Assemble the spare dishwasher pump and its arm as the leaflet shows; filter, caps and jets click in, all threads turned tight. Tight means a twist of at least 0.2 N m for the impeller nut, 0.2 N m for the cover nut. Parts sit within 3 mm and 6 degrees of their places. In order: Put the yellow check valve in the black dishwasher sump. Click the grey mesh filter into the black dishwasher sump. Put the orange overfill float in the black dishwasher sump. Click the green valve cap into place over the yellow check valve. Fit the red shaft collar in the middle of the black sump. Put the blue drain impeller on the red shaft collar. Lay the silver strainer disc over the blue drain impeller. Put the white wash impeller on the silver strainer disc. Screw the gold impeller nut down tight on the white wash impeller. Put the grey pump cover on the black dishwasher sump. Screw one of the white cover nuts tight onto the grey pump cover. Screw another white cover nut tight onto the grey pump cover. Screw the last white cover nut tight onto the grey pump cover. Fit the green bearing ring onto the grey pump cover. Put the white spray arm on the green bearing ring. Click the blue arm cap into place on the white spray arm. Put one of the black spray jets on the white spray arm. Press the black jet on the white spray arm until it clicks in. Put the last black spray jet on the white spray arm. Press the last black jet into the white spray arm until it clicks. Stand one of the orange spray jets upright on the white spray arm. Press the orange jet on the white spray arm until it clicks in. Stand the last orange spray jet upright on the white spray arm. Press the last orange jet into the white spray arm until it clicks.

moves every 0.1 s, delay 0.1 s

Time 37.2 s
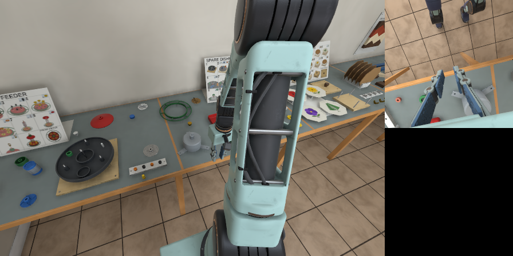C545 R533649356500600500405500469027e531507307

B507540500
B507539500
B507539500
B507540500
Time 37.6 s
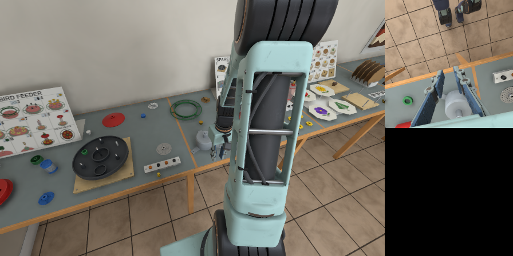C545 R533649356500600500405500469027e530507307

B507539500
B507538500
B507537500
B507536500
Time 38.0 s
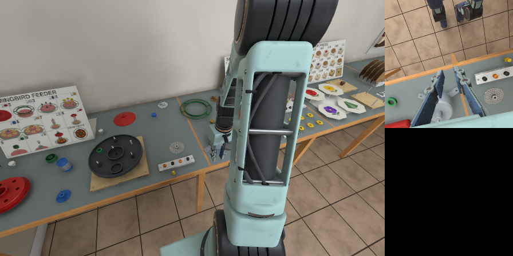C545 R533649356500600500405500469027e530507307

B507535500
B506534500
B506533500
B506532500
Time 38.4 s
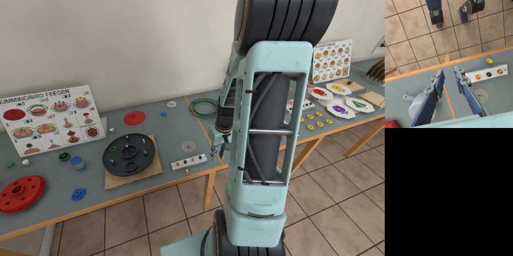C545 R533649356500600500405500469027e530507307

B505530500
B505529499
B505528499
B505526500
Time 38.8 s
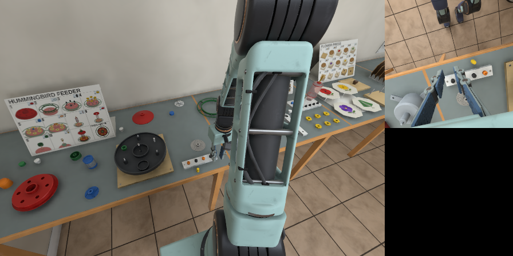C545 R533649356500600500405500469027e530507307

B504524500
B504523500
B504521500
B504519500
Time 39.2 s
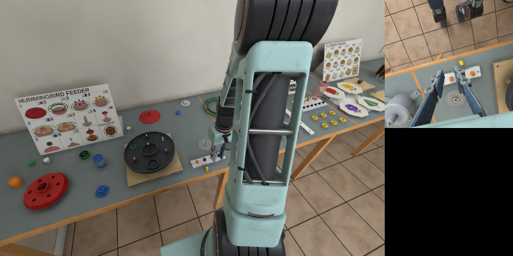C545 R533649356500600500405500469027e529507307

B503517500
B502515500
B502513500
B502511500
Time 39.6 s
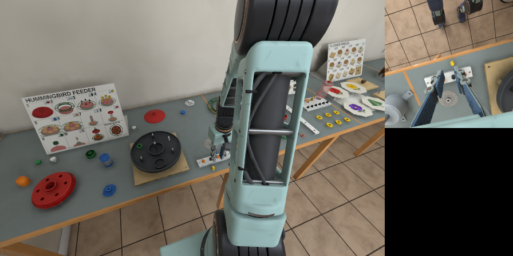C545 R533649356500600500405500469027e529507307

B502508500
B501506500
B501505500
hold
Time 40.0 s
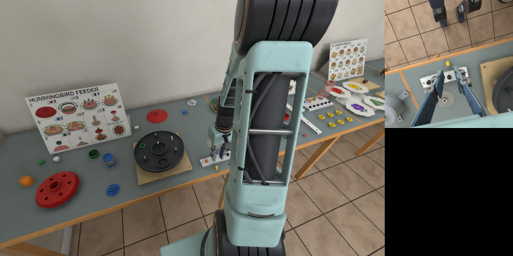C545 R533649356500600500405500469027e528507306

hold
hold
hold
hold
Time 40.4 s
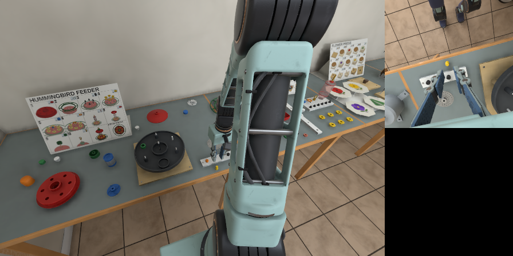C545 R533649356500600500405500469027e528507306

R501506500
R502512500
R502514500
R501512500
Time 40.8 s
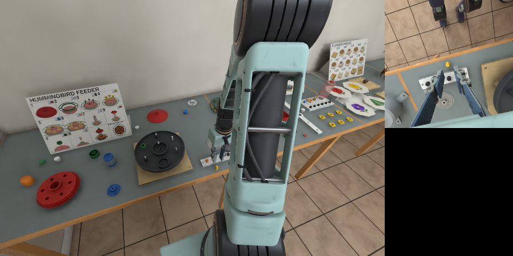C545 R533652356500600500405500469027e529508309

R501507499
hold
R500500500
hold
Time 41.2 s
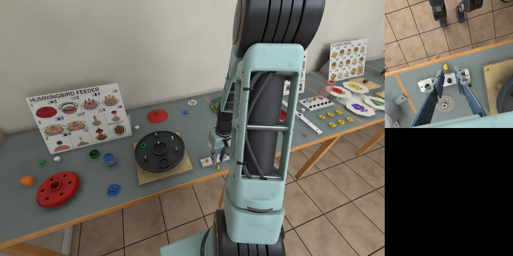C545 R534655356500600500405500469027e529510311

hold
hold
R507499504
R515498508
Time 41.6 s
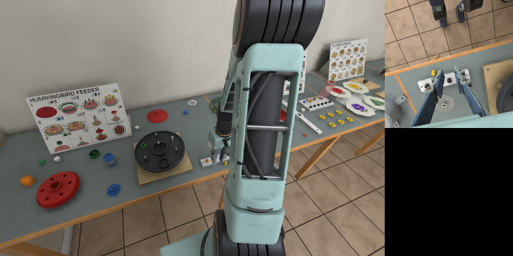C545 R534655356500600500405500469027e529510311

R524500513
R527504514
R520509511500499499500
R511512506
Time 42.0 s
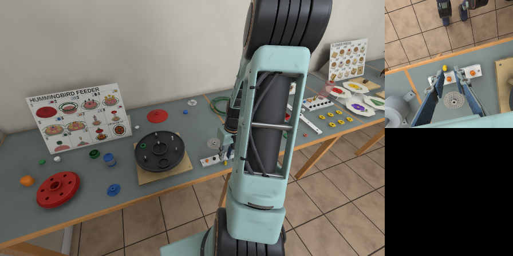C545 R544656361500600500405500469027e534512314

R504508502
hold
R500500500
hold
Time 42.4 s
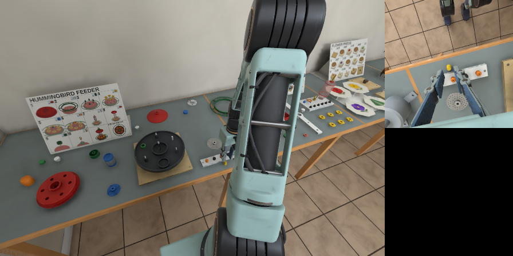C545 R546658362500600500405500468027e535514317

R500501500
R500506500500501500500
R500512500
R500516501
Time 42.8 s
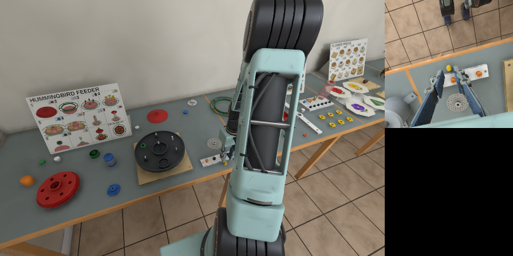C545 R546660362500600500405500469027e535515318

R500517501
R500515500
R500512500
R500507500
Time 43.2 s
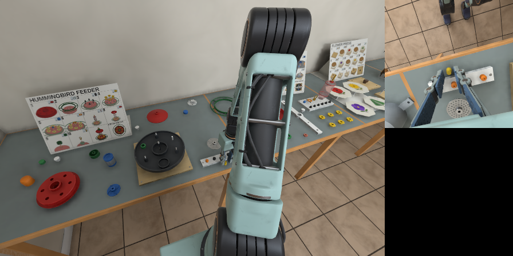C545 R546667363500600500405500469027e536519323

hold
hold
R500499499500500501473
hold
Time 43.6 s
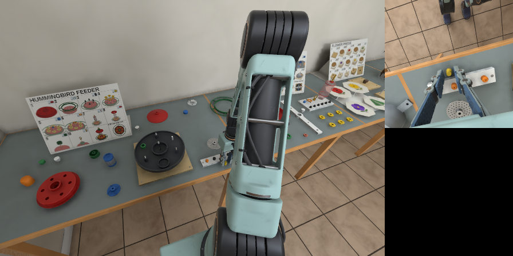C545 R546668363500600500405500469027e537520324

R500500500
hold
hold
hold
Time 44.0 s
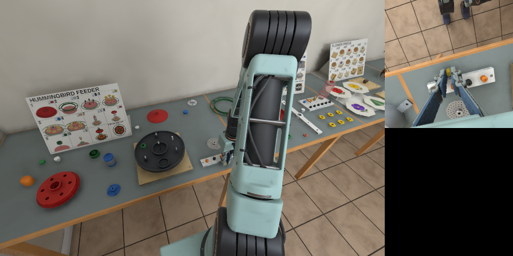C545 R546668363500600500405500469012e537520324

R500499500
R499491500
R497482501
R487472502
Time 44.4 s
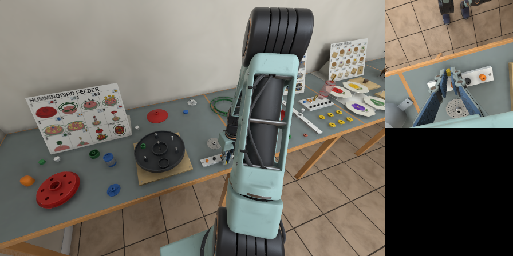C545 R545665363500600500405500469011e537519322

R476465504
R464465506
R456471507
R452477508
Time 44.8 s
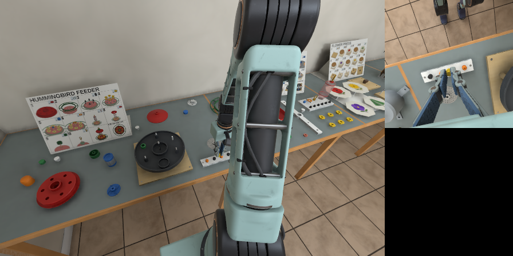C545 R533651365500600500405500469011e530512314

R450482508500500500500
R449485508
R449487508
R448487508
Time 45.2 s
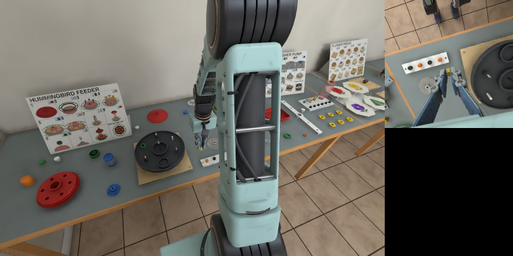C545 R512643369500600500405500469011e520509310

R447487508
R448487508
R449487508
R447486509
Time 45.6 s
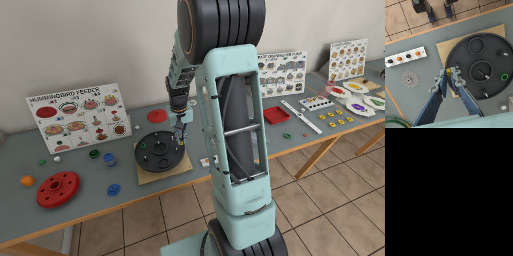C545 R488637373500600500405500469011e511510309

R448487508500500500500
R447489508
R446492508
R447499509
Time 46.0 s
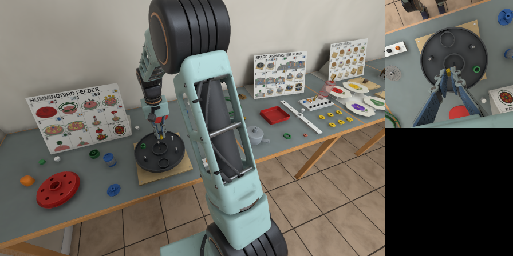C545 R465632377501600500405500470011e501514311

R449507509
R458520507
R468529505
R482529503
